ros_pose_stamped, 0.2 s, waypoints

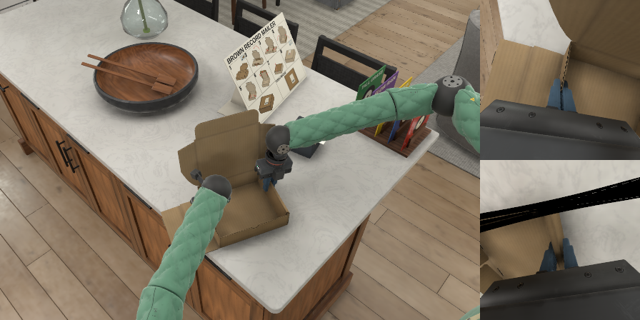R 825 14 955, 3 12 -99, -21 -97 -12, 13. L 875 228 951, 44 -7 -90, -16 -99 0, 2. Base. Camera 142 614 2049, 56 -39 -73, -58 -82 0
right_pose: {position: {x: 0.8255, y: 0.0142, z: 0.9548}, orientation: {x: -0.993, y: 0.106, z: -0.008, w: 0.060}}
right_gripper: {position: 0.0130}
left_pose: {position: {x: 0.8746, y: 0.2278, z: 0.9513}, orientation: {x: 0.971, y: -0.080, z: 0.226, w: 0.016}}
left_gripper: {position: 0.0021}
base: {forward: 0.0000, left: 0.0000, turn_left: 0.000}

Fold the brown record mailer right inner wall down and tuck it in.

right_pose: {position: {x: 0.8248, y: 0.0117, z: 0.9393}, orientation: {x: -0.995, y: 0.102, z: -0.001, w: 0.020}}
right_gripper: {position: 0.0000}
left_pose: {position: {x: 0.8739, y: 0.2278, z: 0.9460}, orientation: {x: 0.973, y: -0.082, z: 0.215, w: 0.018}}
left_gripper: {position: 0.0000}
base: {forward: 0.0001, left: 0.0000, turn_left: -0.001}
